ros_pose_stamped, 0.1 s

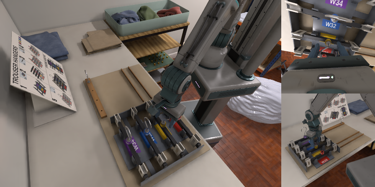R 423 330 119, 0 0 -100, 58 -82 0, 59. Base. Camera 602 630 647, -16 -64 -75, -98 20 4
pose: {position: {x: 0.4235, y: 0.3303, z: 0.1191}, orientation: {x: -0.953, y: -0.302, z: 0.001, w: 0.000}}
gripper: {position: 0.0590}
base: {forward: 0.0000, left: 0.0000, turn_left: 0.000}

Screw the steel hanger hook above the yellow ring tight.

pose: {position: {x: 0.4236, y: 0.3304, z: 0.1190}, orientation: {x: -0.831, y: -0.557, z: 0.002, w: 0.004}}
base: {forward: 0.0000, left: 0.0001, turn_left: 0.000}
